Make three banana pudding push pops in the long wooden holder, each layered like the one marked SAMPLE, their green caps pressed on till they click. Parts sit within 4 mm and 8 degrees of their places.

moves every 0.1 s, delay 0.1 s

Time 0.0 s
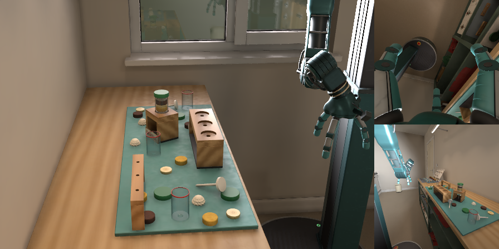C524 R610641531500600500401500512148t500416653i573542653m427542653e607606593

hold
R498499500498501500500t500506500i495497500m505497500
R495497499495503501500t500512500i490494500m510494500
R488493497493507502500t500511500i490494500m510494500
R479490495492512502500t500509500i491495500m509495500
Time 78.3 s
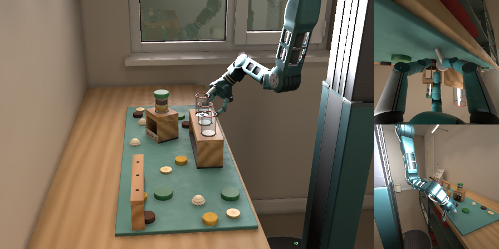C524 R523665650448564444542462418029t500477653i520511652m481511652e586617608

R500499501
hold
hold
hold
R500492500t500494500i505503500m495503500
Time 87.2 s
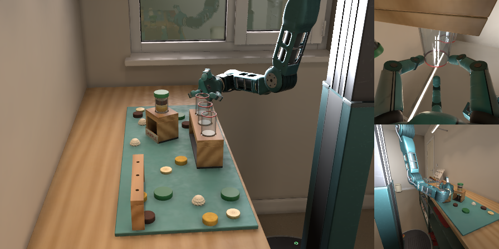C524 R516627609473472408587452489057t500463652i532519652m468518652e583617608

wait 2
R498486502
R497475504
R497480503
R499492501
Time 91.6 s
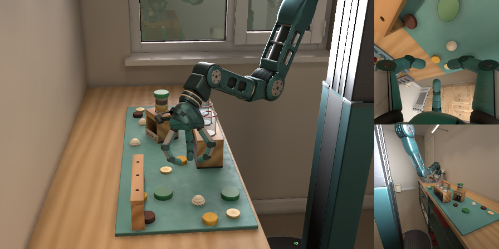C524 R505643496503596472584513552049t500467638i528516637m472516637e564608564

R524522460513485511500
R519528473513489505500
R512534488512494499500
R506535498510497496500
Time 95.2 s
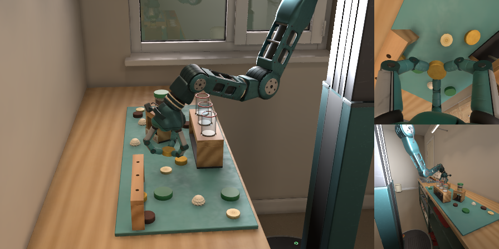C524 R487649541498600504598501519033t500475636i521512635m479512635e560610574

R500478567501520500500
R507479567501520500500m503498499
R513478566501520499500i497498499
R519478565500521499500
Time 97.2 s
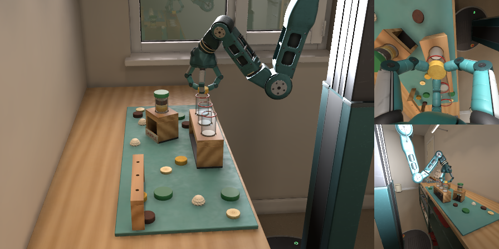C524 R515630607500600500580500440033t500474636i522512636m479512636e578617594

R499509499i499499499m501499499
R500505500t500501500i500499500m500499500
Rt500499500i501500500m499500500
Rt500498500i501501500m499501500
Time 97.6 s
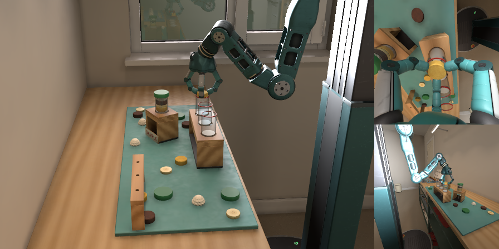C524 R515632607500600500580500441034t500474636i522513636m478513636e579617594

Rt500498500i502501500m498501500
Rt500497500i502501500m498501500
Rt500495500i504502500m496503500
Ri504502500
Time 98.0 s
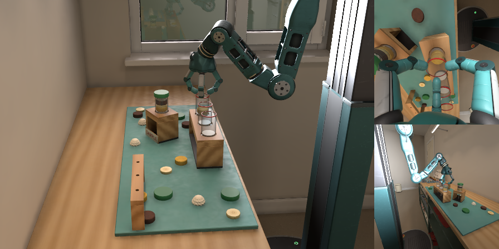C524 R515632607500600500580500441041t500470636i525514636m476514636e580617594

Rm497502500
hold
hold
Rt500500501
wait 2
R500484500
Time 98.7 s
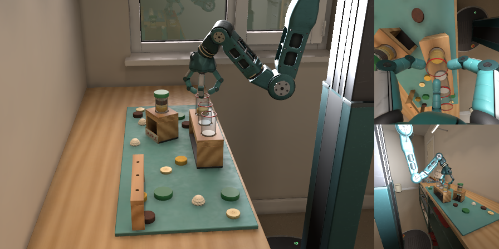C524 R515632607500600500580500441047t500468637i527516636m473516636e580617594

R500470500
R500475500
hold
R500499500
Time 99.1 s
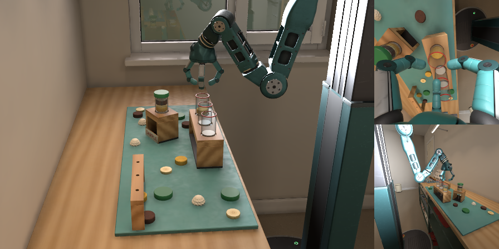C524 R515624607500600500580500441047t500468637i527516636m473516636e573616594

hold
Ri501500501m499500501
Rt500494505i506503506m494503506
Rt500480513i519511515m481511515
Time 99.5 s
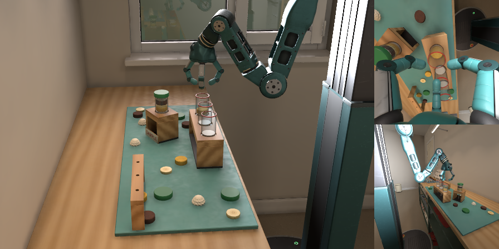C524 R515624607500600500580500441050t500467638i529517638m471517638e573616594

Rt500462516i530517516m470517516
Rt500461510i534520510m466520510
Rt500469502
Ri516509499m484509499
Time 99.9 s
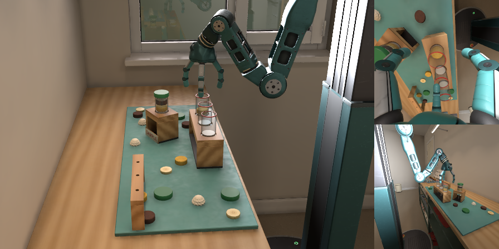C524 R515624607500600500580500441135t500423654i565538654m435538654e572616594

Rt500493499
hold
hold
R500495500t500506500i498499500m502499500
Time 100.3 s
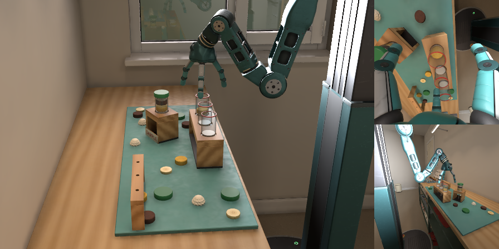C524 R515624607500600500580500441148t500416653i573542653m427542653e572616594

R500491500500500501500t500513500i493496500m507496500
R500489499500500502500i490494500m510494500
R499490498501500503500t500509499i491495499m509495499
R497492496501498504500t500505499i491495499m509495499
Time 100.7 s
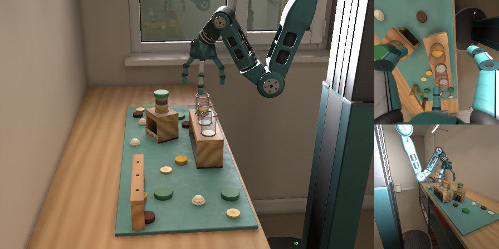C524 R515620606497600500580503440127t500429653i563536653m437536653e570615594

R494495493501496503500t500504500i491495500m509495500
R490498489501493502500t500505500i490494500m510494500
R487501485501492501500t500506500i489494500m511494500
R485505481501490500500t500507500i490494500m510494500
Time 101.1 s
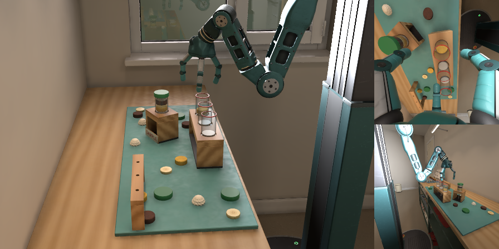C524 R511619602494600502585506448105t500436652i551530653m449530653e569615593

R484507477501489500500t500508500i490494500m510494500
R484509475500489500500t500508500i490494500m510494500
R485510475500489499500t500508500i490494500m510494500
R486511475500489499500t500508500i490494500m510494500
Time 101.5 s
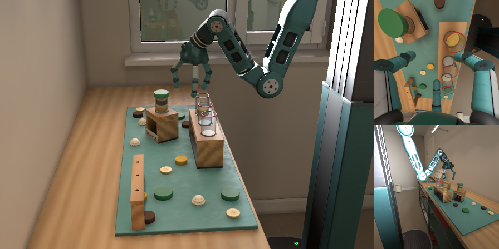C524 R504622592495600502592506462080t500446652i539523653m461523653e568615590

R487512474500489499500t500509500i491495500m509495500
R488513473500489499500t500512500i495497500m505497500
R490514474500489499500t500512500i497498500m503498500
R491515474500490499500t500504500
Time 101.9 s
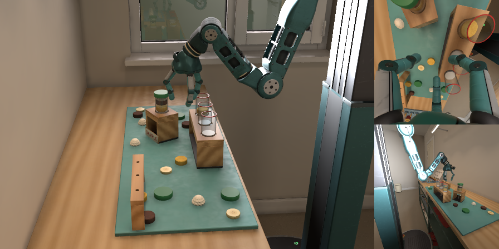C524 R499628582496600502597504477059t500459652i531518653m469518653e567614587

R492515474499491499500t500507498i487493496m513493496
R494517475499491499500t500502500i499500500m501500500
R495519476500491499500t500505499i495497498m505497498
R496521478500492499500t500502501i506503502m494503502
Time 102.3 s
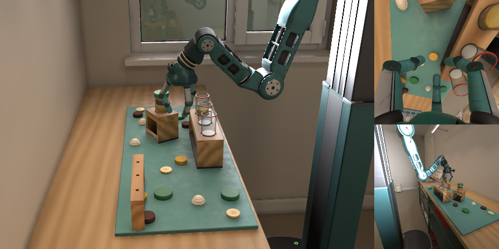C524 R496635571498600501599502490048t500464652i526515651m474515651e567614585

R497522479499493499500
R499525482499494499500t500500501
R499527486499495499500
R500526491
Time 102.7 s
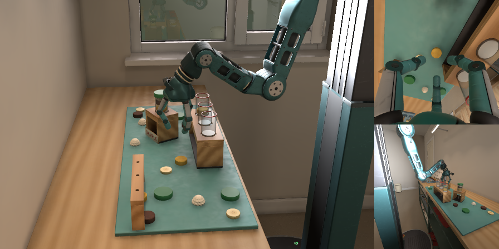C524 R495645563500600501600500499053t500465652i530517653m470517653e569615584

R501525495499498500500
R502523498
R502521500
R501517500
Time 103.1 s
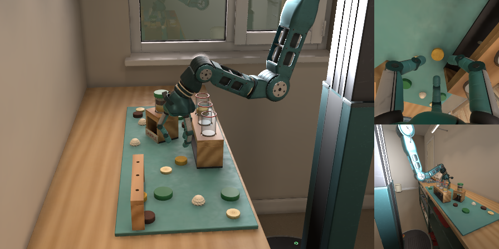C524 R496655562501600500600499501053t500465653i530517653m470517653e572615585

R501514500
R501511500
R501508500
R500505501
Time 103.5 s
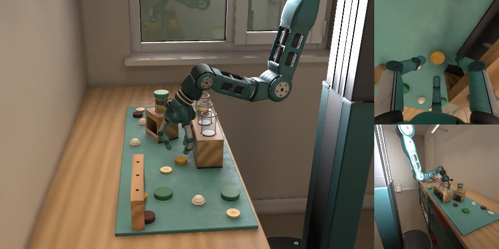C524 R496660562501600500600499501053t500465653i530517653m470517653e573616586

R500502500
R500500500
hold
R500501500
R501511500
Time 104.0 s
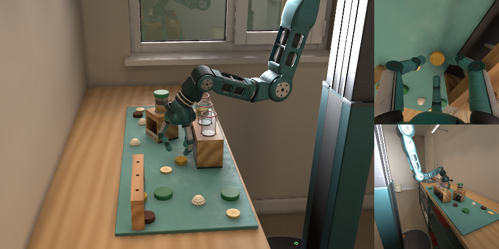C524 R496661562500600500600500501053t500465653i530517653m470517653e574616586

R502522500500500501500t500503500i497498500m503498500
R502525500t500509500i492495500m508495500
R501521499t500512500i489494500m511494500
R500512499t500504500i498499499m502499499
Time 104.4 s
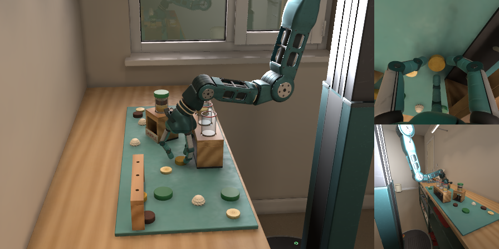C524 R497669562500600500600500501038t500473653i524514653m476514653e576616586

R500505500t500505498i493496497m507496497
Rt500506497i490494496m509495496
hold
Ri492495497
R500500500
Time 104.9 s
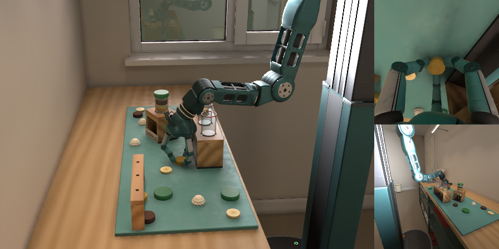C524 R497671562500600500600500501033t500475652i522513652m478513652e576616587

R500498500
R498487500
R496473499501500500500
R493456498t500504499i494496498m506496498
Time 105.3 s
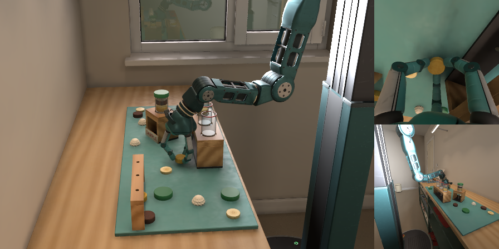C524 R496665562499600500600501501033t500475652i522512652m479512652e575616586

R492444498501501500500t500503499i495497498m505497498
R495436502
R502436506500502500500t500504499i494496498m506496498
R511440514500504499500t500505498i493496497
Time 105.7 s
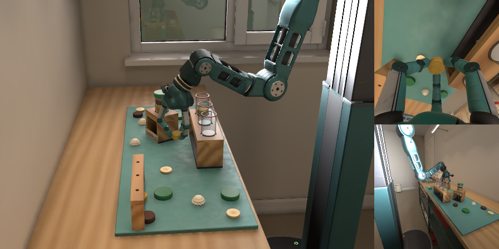C524 R494641563498600501600502499033t500475652i522512652m479512652e567614583

R520447523500507499500i492495497m507496497
R529460534500510499500
R536473541500513498500
R537485540500514498500i493496497
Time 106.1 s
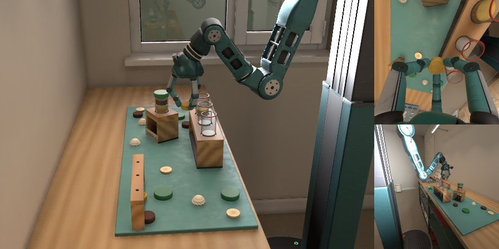C524 R505623575499600500599501486032t500476651i521512652m479512652e567614585

R533494533500513499500
R524502523501509499500
R516506514501506499500
R508505507
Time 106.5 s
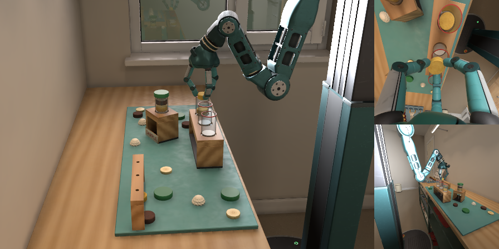C524 R516622585499600500596501472032t500476651i521512652m479512652e574616589

hold
R499501500500500499500
R499500500
hold
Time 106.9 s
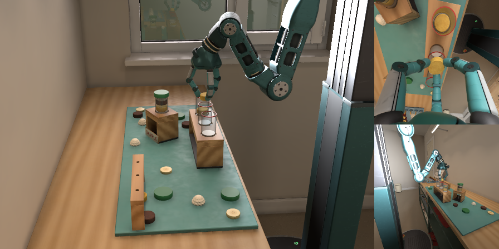C524 R517623586500600500596500472032t500476651i521512652m479512652e574616589

R500501500
R500506500
R500511500500501500500
R500511500
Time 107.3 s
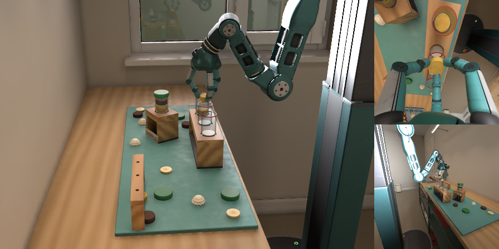C524 R517625586500600500596500471032t500476651i521512652m479512652e576617590

R500510500t500503499i495497498m505497498
R500506500t500501500i498499500m502499500
Rt500499500i501500500m499500500
Rt500499500i501501500m499501500
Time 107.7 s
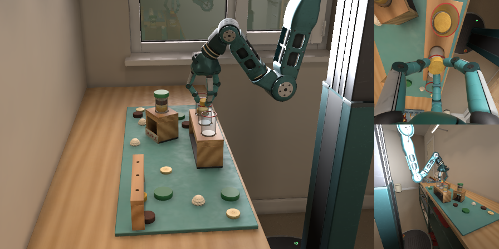C524 R517628586500600500596500471033t500475652i522513652m478513652e579617590

Rt500498500i502501500m498501500
Rt500498500i502501500m498501500
Rt500495500i504502500m496502500
Ri504502500m496502500
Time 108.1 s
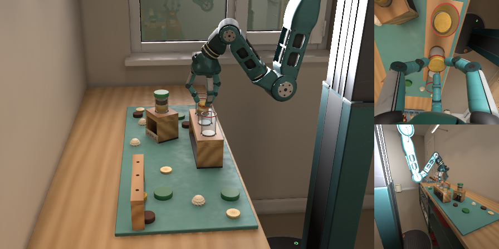C524 R517628586500600500596500471039t500472652i524514652m476514652e579617590

Rt500496500
Ri502501500m498501500
hold
Rt500499501
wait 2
R500494500t500494500i505503500m495503500
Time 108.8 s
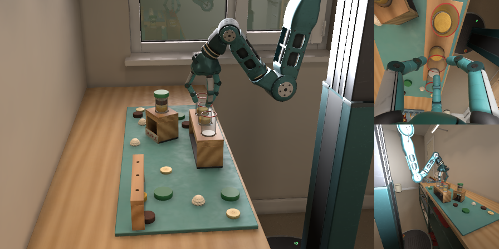C524 R517628586500600500596500471047t500468653i528516652m472516652e579617590

R499488500500500501500t500489500i510506500m490506500
R497487499500500502500t500484500i514508500m486508500
R493491498502501502500t500483500i516509500m484509500
R485496494504502502500t500483500i516509500m484509500
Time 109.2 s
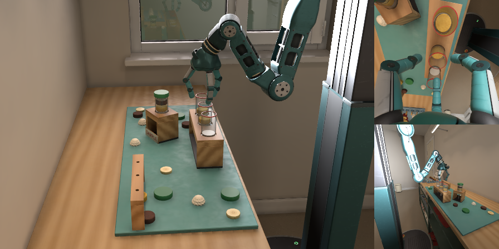C524 R515624585498600501595502470079t500451653i541524653m459524652e575616589

R477500491507502502500t500483500i516509500m484509500
R470503486510502502500t500482500i516509500m484509500
R465505482513503503500t500483500i516509500m484509500
R465505478514502504500t500485500i516509500m484509500
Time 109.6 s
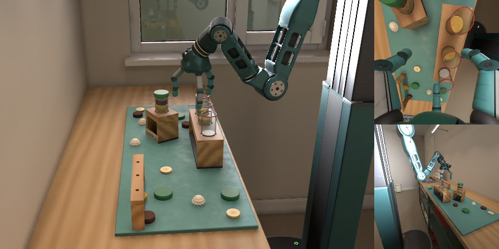C524 R503624581496599515594509468125t500429653i561535653m439535653e568614584

R467503476515500505500t500488499
R469501474516498506500i506503499
R471499471517497507500m498501500
R474497469518495508500t500499500
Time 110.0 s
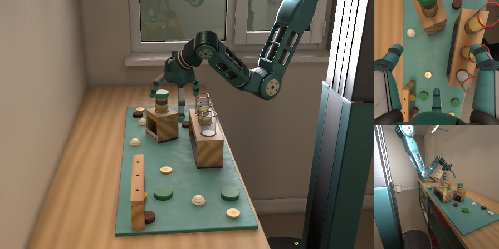C524 R490625571489592537593523473148t500417652i572541652m428542653e561610574

R477495466518493508500
R480493463517492508500
R483491461516491509500
R486490461516490509500
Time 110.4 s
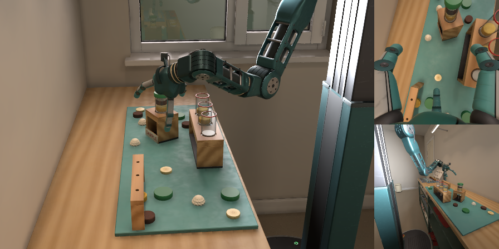C524 R480622556474578557592538490148t500417652i572542652m428542653e559605563

R489490460515489509500
R492490460514489508500
R495490459513489508500
R497490459513488507500
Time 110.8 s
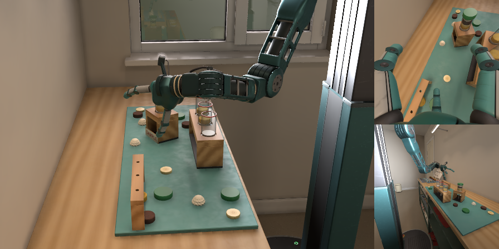C524 R476617540456560567587548514148t500417652i572542652m428542653e559600553

R499490459512488507500
R501491459511488507500
R503492459511487507500
R505493459511487506500
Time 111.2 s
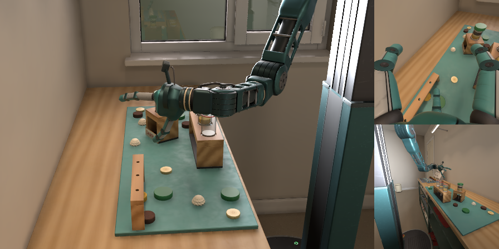C524 R475613522439543567577552537148t500417652i572542652m428542653e561596545

R507495460510488506500
R508496464508489505500
R508498468508489504500
R507500474506491503500
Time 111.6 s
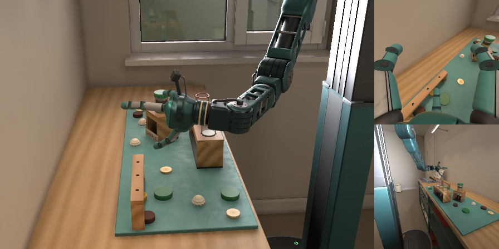C524 R478610507426529561566550556148t500417652i572542652m428542653e563592539

R506502480505493502500
R504503487503495501500
R503505493502497501500
R501503497
